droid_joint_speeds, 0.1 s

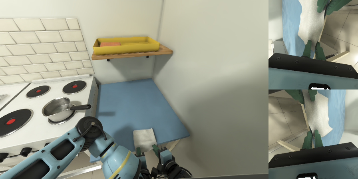R joints -13 19 -25 130 -11 -41 -68, 327 -133 801, 77 28 -57, 56 12 82, 10. L joints 81 -9 -130 107 14 -111 51, 314 -37 804, 82 4 -57, -56 -10 -82, 14. Torso joints 472. Base. Head -3 40. Camera 153 -4 1401, 76 -4 -64, -5 -100 0

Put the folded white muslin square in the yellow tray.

[0.03, 0.02, 0.00, 0.08, 0.03, -0.08, -0.01, 0.93, 0.11, -0.04, -0.02, 0.05, 0.11, -0.01, 0.06, 0.93, -0.003, 0.000, 0.000, 0.00, 0.00, 0.00]
